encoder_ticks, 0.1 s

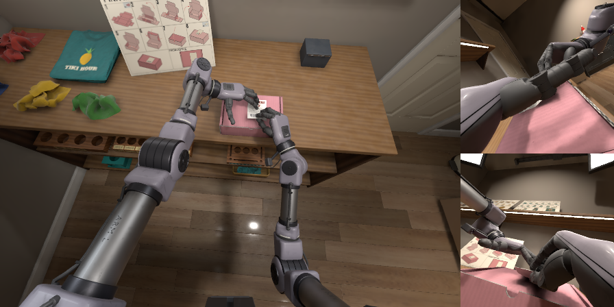R joints 1 -8 112 53 -30 -33, 585 -109 965, 71 54 -46, 58 -7 81, 1, tips 13 36 124, 21 52 125, 5 53 123, -11 49 121, -29 50 109. L joints 64 -12 26 57 -81 -79, 648 -55 925, -6 -43 -90, -9 90 -42, 59, tips 122 -26 45, 25 -100 125, 5 -101 124, -15 -99 121, -38 -96 106. Torso joints 519. Base. Head 0 69. Camera 217 0 1526, 36 0 -93, 0 -100 0
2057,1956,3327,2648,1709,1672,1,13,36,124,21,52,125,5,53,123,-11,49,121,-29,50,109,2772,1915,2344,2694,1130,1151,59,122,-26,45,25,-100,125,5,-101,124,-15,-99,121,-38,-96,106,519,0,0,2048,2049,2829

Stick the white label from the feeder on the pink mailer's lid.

2030,1956,3364,2639,1699,1685,8,15,32,124,21,58,125,5,58,124,-11,54,121,-30,55,109,2757,1911,2366,2672,1126,1169,56,122,-26,45,25,-98,126,5,-97,125,-16,-98,122,-38,-96,106,519,0,0,2048,2048,2829
